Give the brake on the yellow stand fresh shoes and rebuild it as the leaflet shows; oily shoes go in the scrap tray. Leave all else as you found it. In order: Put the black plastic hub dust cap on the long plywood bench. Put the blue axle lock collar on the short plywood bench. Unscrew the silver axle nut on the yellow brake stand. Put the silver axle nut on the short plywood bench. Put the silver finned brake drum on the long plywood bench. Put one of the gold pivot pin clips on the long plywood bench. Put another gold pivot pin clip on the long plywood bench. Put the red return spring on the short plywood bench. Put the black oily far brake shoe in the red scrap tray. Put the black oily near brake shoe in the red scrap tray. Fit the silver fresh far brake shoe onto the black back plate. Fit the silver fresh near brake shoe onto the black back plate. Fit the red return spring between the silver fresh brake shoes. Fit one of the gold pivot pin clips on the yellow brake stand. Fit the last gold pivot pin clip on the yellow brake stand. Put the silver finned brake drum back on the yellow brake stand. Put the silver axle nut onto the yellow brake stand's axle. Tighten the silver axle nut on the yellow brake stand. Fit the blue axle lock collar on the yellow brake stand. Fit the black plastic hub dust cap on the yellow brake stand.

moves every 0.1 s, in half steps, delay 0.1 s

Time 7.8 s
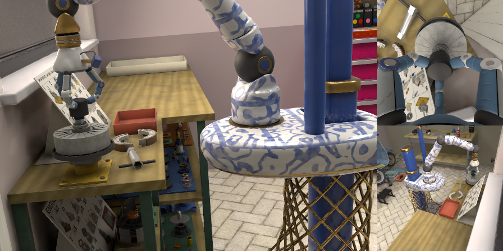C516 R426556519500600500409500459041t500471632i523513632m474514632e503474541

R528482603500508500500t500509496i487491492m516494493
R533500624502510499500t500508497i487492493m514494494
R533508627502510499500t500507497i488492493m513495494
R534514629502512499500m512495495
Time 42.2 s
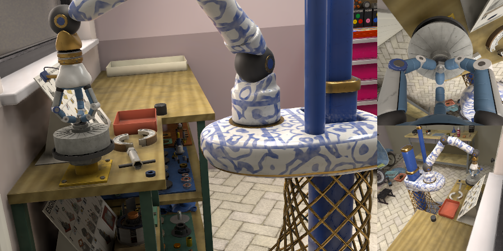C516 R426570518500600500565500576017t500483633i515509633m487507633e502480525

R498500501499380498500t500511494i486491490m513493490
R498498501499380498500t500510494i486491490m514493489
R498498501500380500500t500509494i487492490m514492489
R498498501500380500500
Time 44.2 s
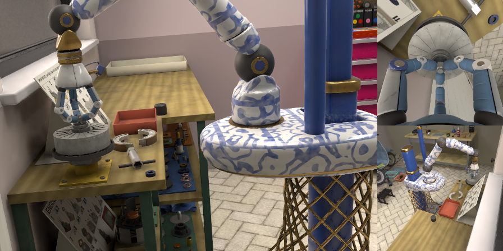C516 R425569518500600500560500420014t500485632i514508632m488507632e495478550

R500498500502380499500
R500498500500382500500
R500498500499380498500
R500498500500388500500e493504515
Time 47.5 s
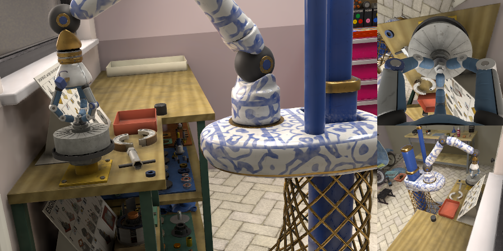C516 R426569518500600499431501572026t500479633i518511633m482511633e500478533

R500500500501620502500
R502498499500620500500
R500498500500620500500
R499500498501618502500
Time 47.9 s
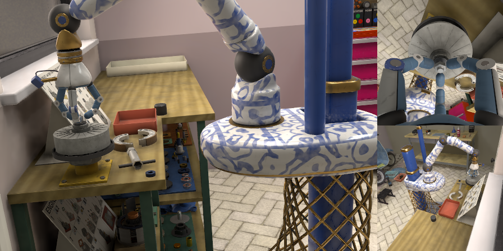C516 R425569518500600500513500599026t500479633i518511633m482511633e501479528

R500500500501620502500
R502500499500620500500
R500500500500620500500
R500500500501612502500
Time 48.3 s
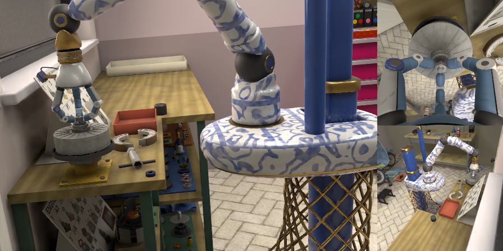C516 R425569518500600500586500551026t500479633i518511633m482511633e502481522

R500500500501570502500
R500500500500526500500
hold
hold
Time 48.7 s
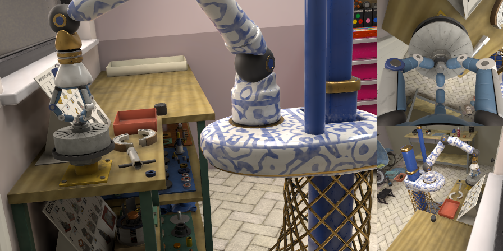C516 R425569518500600500598500522026t500479633i518511633m482511633e503482520

R500500500500496500500t500503500i498498500m503498500
Rt500505500i496497500m504497500
R500500500500494500500t500505500i496497500m505497500
R500498500500484500500t500504500i495497500m505497500
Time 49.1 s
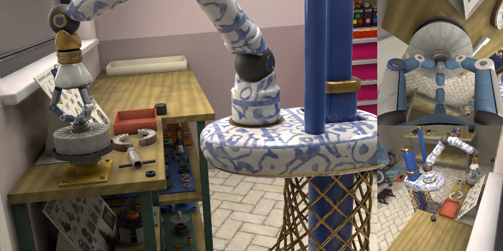C516 R425569518500600500597500525018t500483633i515509633m485509633e503482520

R500498500500444500500t500504500i500500499m505497500
R500500500500404500500t500500499i499499499m501499499
R501500502500384500500t500503497i493495495m506497495
R501498502500378500500t500507494i487492491m511494490
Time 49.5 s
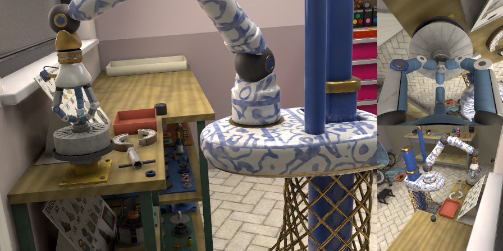C516 R426569518500600500566500575016t500484633i515509633m487507633e502480525

R498498501500378500500t500510493i485490489m515493489
R500498500499380498500
R500496500499382498500i486492490
R498496501500378500500m513492490
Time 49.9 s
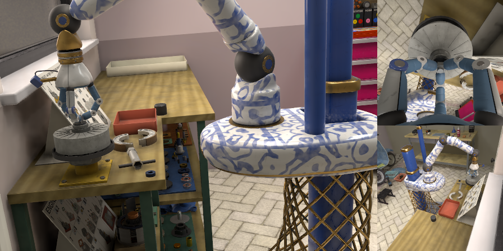C516 R426569518500600500482500598014t500485632i514507632m488508632e501478531

R498496501500378500500
R499496498500380500500i486493490
R499496498499380498500
R499496498499380498500
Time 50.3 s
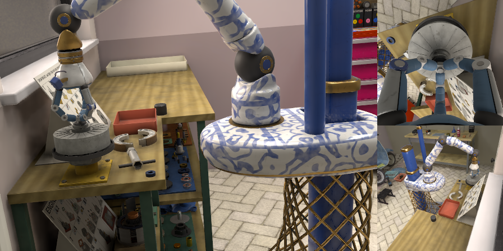C516 R426569518500600500412500547014t500485632i514507632m488507632e499477536

R499496498500380500500
R500496500500380500500e497500512
R500496500502380499500
R502494499502380499500
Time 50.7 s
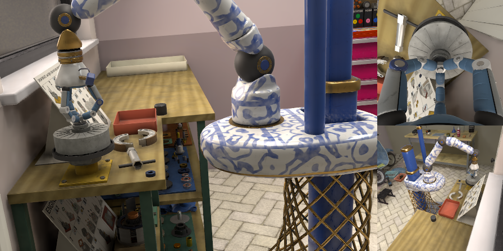C516 R425569518500600500409500460014t500485632i514507632m488507632e498477540

R502494499499380498500
R502494499499380498500
R502494499500380500500
R502494499500380500500
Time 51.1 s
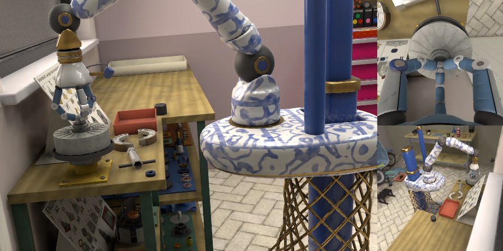C516 R425569518500600500475500403014t500485632i514507632m488507632e497477545

R502494499500382500500
R500494500500380500500
R500494500502380499500
R500494500502382499500
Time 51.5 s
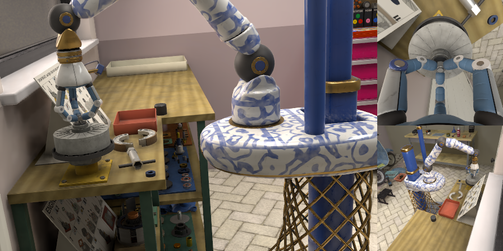C516 R425569518500600500560500420014t500485632i514507633m488507632e495478549

R500494500500382500500
R500494500500378500500t500508494i485494489m513491489
R500494500500380500500
R500496500499388498500
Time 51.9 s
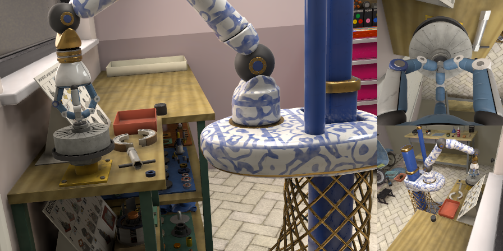C516 R425568518500600500600500496014t500485631i514507632m488507632e493478554

R500500500499430498500
R500500500500474500500
R500500500500496500500
Rt500507497i487495492m511492491
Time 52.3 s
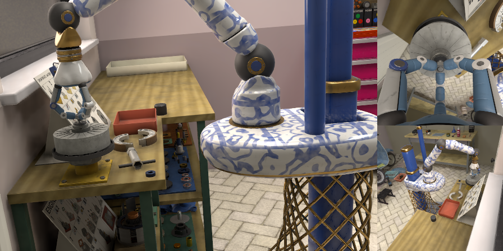C516 R425568518500600500596500528014t500485631i514507632m488507632e492479556

Rt500505497i489497493m509493492
hold
R500496500
R500492500
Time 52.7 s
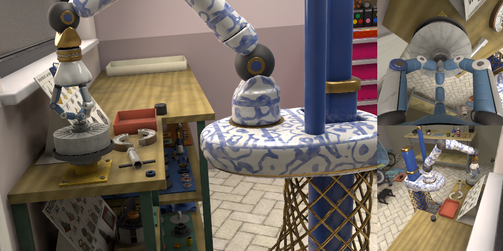C516 R425567518500600500596500528014t500485632i513508632m487507632e492479556

R500490500
R500490500
R500490500
R500490500
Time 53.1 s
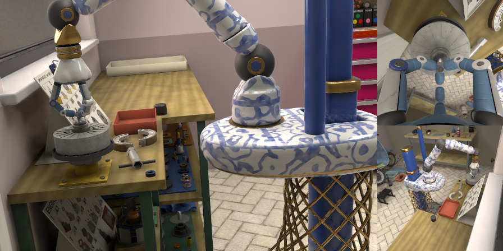C516 R425565518500600500596500527014t500485632i513508632m487507632e493478556

R500490500
R500492500
hold
R500498500
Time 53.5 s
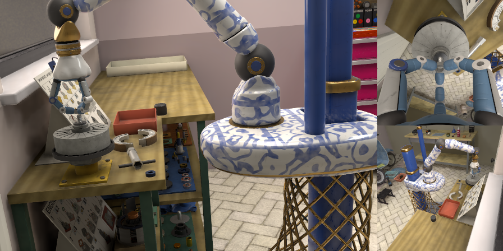C516 R425564518500600500596500527014t500485632i513508632m487507632e493478556

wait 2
R514488509500506500500i491496494m510495493
R532482524500512500500
R557504541500524500500t500505498m509495494
R575536552500536500500t500504498i492496495
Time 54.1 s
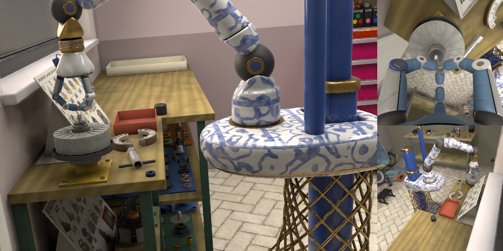C516 R430562521500600500598500521014t500485632i513508632m487507632e500473557

R584556558500546500500
R585564559500550500500t500505497i490496494m510495493
R582570559500554500500t500506496i489495493m511494492
R581576557500554497500
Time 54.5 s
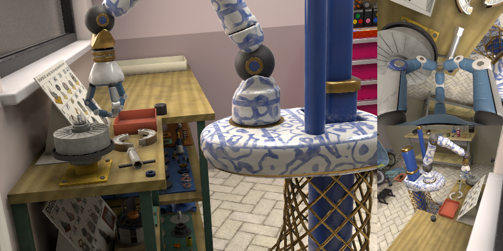C516 R448575533499600500599501486014t500485632i513507632m487507632e513467559

R578580553500550497500
R571584550502546499500
R555582539500536500500
R538578525500526500500
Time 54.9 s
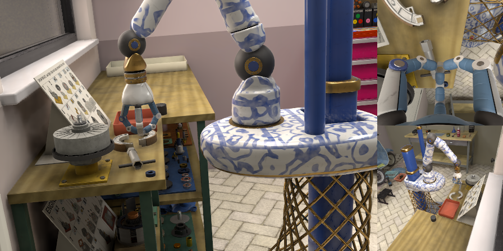C516 R464593545500600500587500451014t500485632i514507632m488507632e512468560

R519566513
R505546504
R500524500
Rt500505497i491496494m509495493
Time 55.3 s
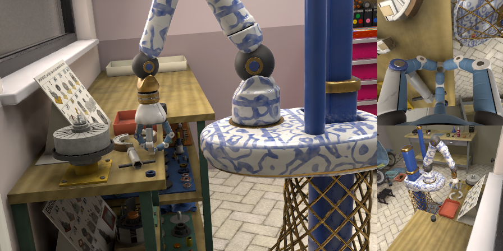C516 R468606547500600500583500444014t500485632i514507632m488507632e504472560

R500498500t500504498i492497495m507496494
hold
Rm507496495
hold
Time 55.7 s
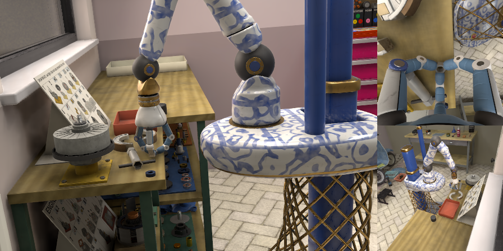C516 R468606547500600500583500444014t500485632i514507632m487507632e504471560

R500500500500504500500t500502499i496498498m504498498
R500500500500506500500t500500499i500499500m501500500
R500498500500508500500t500499500i501500500m499500500
R500498500500510500500t500498500i501501500m499501500
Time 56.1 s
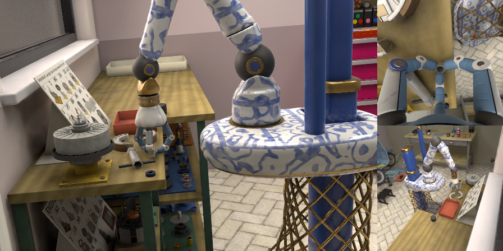C516 R468606547500600500581500442016t500484632i515508633m487507633e504471560

R500500500500510500500t500498500i501501499m498501499
R500500500500510500500t500497499i502502499m498501499
R500492500t500492500i507505500m492505500
R500478500500502500500t500487500i511507500m488507500
